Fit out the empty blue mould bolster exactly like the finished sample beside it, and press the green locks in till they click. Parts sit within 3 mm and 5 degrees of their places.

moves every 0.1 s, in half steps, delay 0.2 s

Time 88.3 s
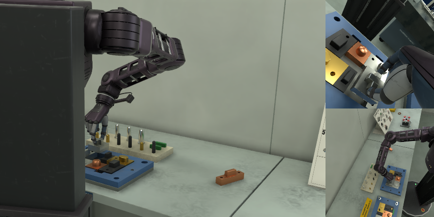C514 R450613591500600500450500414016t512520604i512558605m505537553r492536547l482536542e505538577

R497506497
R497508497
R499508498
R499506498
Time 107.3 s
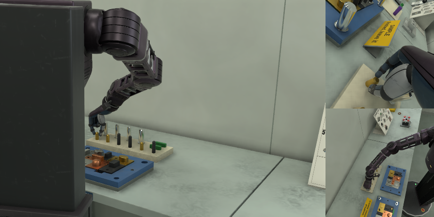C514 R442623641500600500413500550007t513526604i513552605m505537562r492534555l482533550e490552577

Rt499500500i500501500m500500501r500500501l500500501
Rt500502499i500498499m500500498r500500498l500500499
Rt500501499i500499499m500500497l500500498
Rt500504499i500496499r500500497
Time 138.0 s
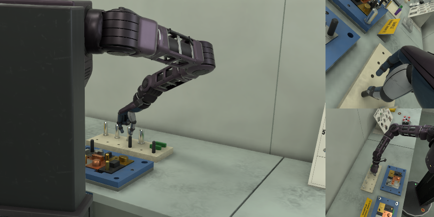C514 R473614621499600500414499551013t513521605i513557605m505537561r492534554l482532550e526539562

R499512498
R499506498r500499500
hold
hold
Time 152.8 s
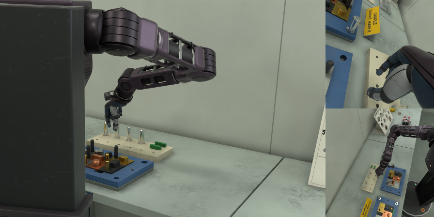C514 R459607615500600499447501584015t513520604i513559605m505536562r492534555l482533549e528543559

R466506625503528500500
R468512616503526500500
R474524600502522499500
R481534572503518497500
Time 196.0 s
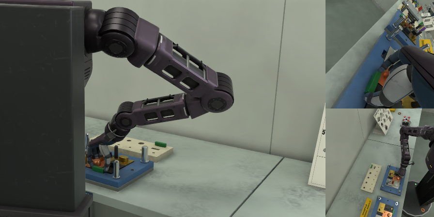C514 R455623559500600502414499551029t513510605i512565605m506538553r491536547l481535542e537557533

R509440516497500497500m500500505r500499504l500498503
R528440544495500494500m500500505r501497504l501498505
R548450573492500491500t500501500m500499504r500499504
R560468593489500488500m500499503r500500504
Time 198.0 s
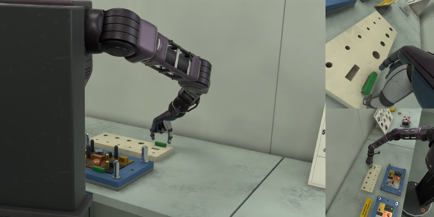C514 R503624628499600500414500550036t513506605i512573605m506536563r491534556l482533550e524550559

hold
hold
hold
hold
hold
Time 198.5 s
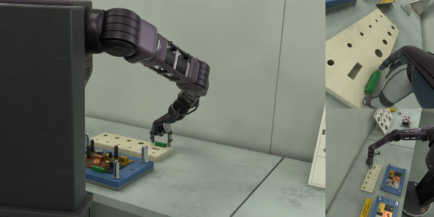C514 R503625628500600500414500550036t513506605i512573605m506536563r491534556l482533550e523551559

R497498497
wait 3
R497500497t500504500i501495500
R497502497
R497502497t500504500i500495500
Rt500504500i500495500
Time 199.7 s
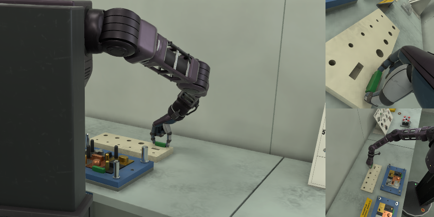C514 R502626627500600500414500550027t513512605i513566605m506536563r491534556l482533550e523552559

Rt500513498i501487498m500500497r500500497l501500498
Rt501515497i502485497
Rt501516497i502484497m500500497l501501498
R499496498m500500497r500500498l501500498
R499486498i501484497r500500498l500500498
R497472497m500500497r500500498l500500498
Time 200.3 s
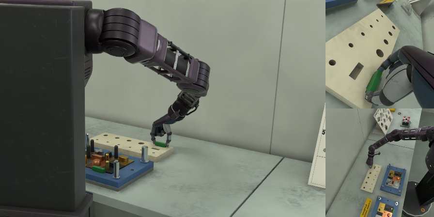C514 R502626627500600500414500550025t513513604i513564605m506536559r492534553l483533547e523552559

R495450497e527466492
R486432491m500500497r500500498l500500498e538454488
R464426468e549448473
R437434443e549450465
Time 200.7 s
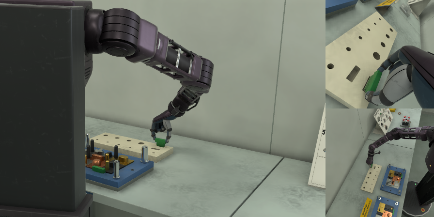C514 R502620627500600500414500550025t513513604i513564605m506536556r492534551l482533545e526548558

R414452426m500501499r500501498l500501499e540456467
R401472417
R397484412
R398486414
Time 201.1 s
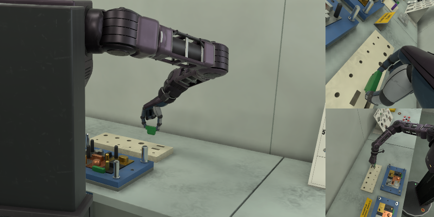C514 R491607617501600500414500550025t513513604i513564605m506537554r492534549l482533544e536537552

R397488412
R394488412
R395488414
R397490412
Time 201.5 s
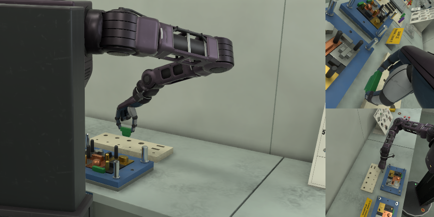C514 R470605599501600500413500550025t513513604i513564605m506537553r492535548l482534543e538535550

R398496414
R402506418
R419530435
R442554452
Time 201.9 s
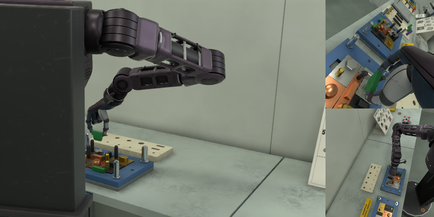C514 R448603580501600500413500550025t513513604i513564605m506537553r492535548l482534543e532545553

R469558474
R489546491
R499530498
R499518498
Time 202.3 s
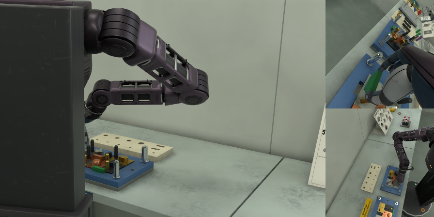C514 R436612570500600500414500550025t513513604i513564605m506537553r492535548l482534543e523559554

hold
R497502500
hold
hold
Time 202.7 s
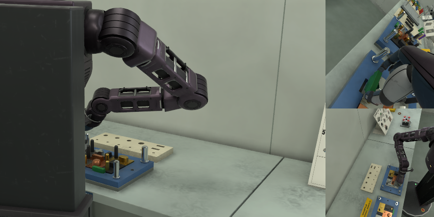C514 R436617570500600500414500550025t513513604i513564605m506537553r492535548l482534543e522561552

hold
hold
hold
R498500501
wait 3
R497502497t501520496i502479495r500501499l500501500
R497504497502502499500t502521496i503478495
R496506498t502522496
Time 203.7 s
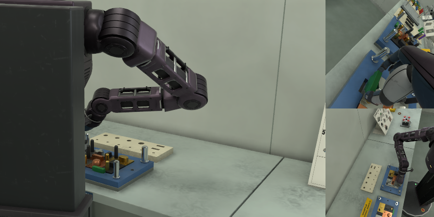C514 R436617570500600500414500550025t513513604i513564605m506537553r492535548l482534543e522561552

R496506498t502522495r500501500
R497508500
R499510498
R499510498
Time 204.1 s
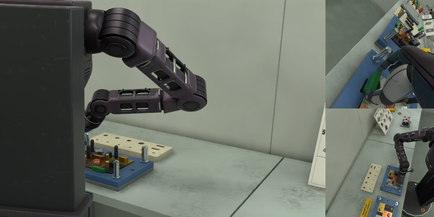C514 R435618570501600501414500551025t513513604i514564606m506537553r492536547l482535543e521563552

R499510498
R497512500
R497512500
R497512500
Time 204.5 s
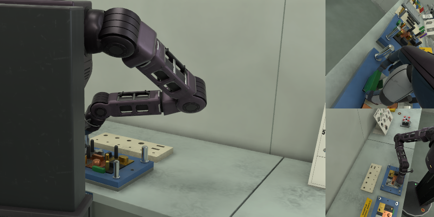C514 R436620569501600500414500551025t513514604i514564606m506537553r492536547l482535543e521564551

R499510498
R499510498
R499512498
R497510500
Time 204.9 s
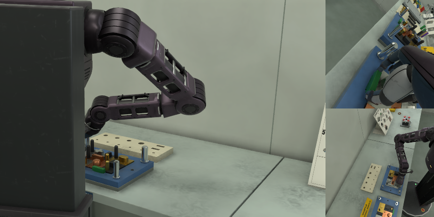C514 R435623570501600501414500551025t513513604i514564606m506537553r492536547l482535543e521565550

R499508498
hold
R499502498t503522495i501479494
R499496498e501494504
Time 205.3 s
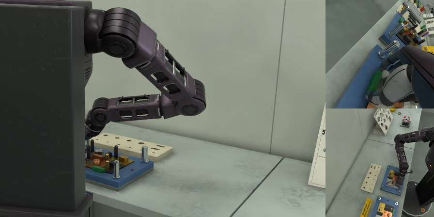C514 R436624570500600501414500551025t513513604i514564606m506537553r492536547l482535543e521565550

R499496498e500492506
hold
hold
hold
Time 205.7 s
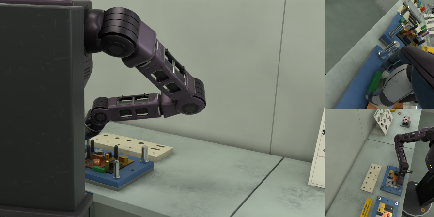C514 R436624570501600500414500551025t512513604i512564605m506537553r492536547l482535543e521564551

R497496500t503515498i502486498
Rt500503500i500497500
Rt500499500i500501500
R499492498t500497500i500503500
R503480497t500494500i500506500m500500501r500500501l500500501
R514466498t500493500i500508500m500499505r500498503l500498502
R537454497t500496500i500505500m500499506r500499503l500499502
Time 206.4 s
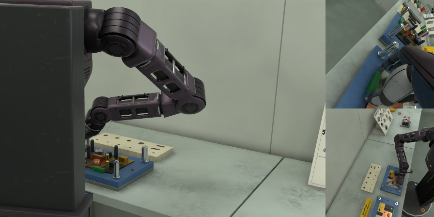C514 R435623570501600501414500551029t512511605i512566605m506537553r492536547l482535543e521564551

R564448494m500499506r500497503l501499504
R593448490498500501500m500500504r500499505l500500503
R611450487m500501503l500500503
R620454485t500501500
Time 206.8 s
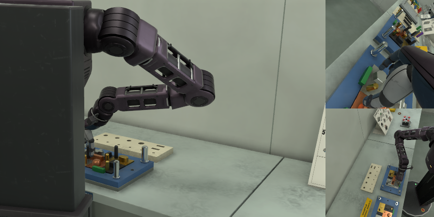C514 R443614569501600501414500551037t512505605i512573606m506536559r492534550l482534546e529557548

R624454487r500500502l501499502
R623456488499498498500
R620456488
R611464490
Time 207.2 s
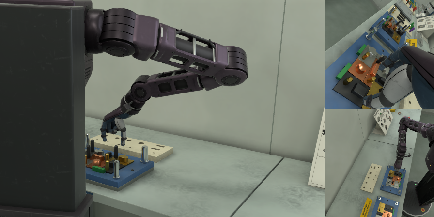C514 R469604566500600500414500551037t512506605i512573606m506537562r492534555l482533549e546537530

R597472492
R573486495500500500500
R551498498
R528508499
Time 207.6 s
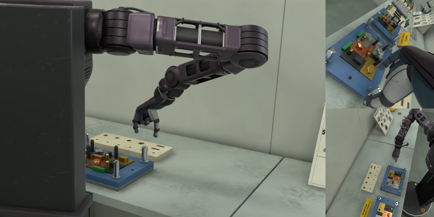C514 R493596564500600500414500551037t512506605i512573606m506537562r492533556l482533550e552523509

R510510499
hold
R498502501
hold
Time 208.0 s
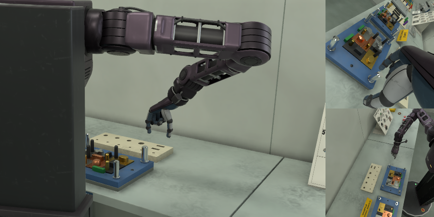C514 R500596564500600501414499551037t512506605i512573606m506537562r492533556l482533550e551522504

R497500500
hold
hold
hold
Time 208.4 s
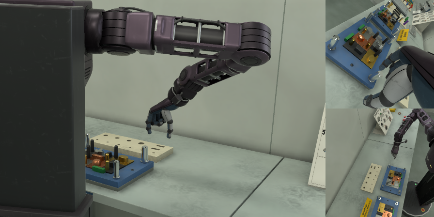C514 R500597564500600500414500550037t512506605i512573606m506537562r492533556l482533550e551522504

hold
hold
hold
hold
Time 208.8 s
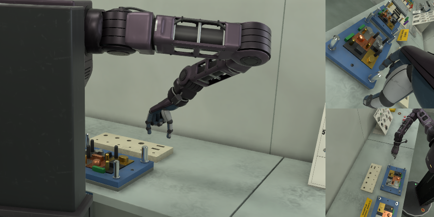C514 R500597564500600500414500550037t512506605i512573606m506537562r492533556l482533550e551522504

done
